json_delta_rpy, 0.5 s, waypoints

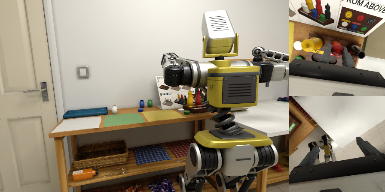R 259 -360 192, 0 0 -100, -26 -97 0, 110. L 479 -67 130, 34 7 -94, 20 -98 0, 30. Base. Camera -730 395 301, 99 -3 -15, -4 -100 -4

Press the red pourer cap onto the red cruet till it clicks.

{"right": {"position": {"x": 0.9, "y": -0.8, "z": 0.2}, "rotation": {"roll": 0.0, "pitch": -0.2, "yaw": 0.5}}, "left": {"position": {"x": 0.0, "y": 0.0, "z": 4.0}, "rotation": {"roll": 0.2, "pitch": 0.6, "yaw": -0.1}, "grip": 0.00}}
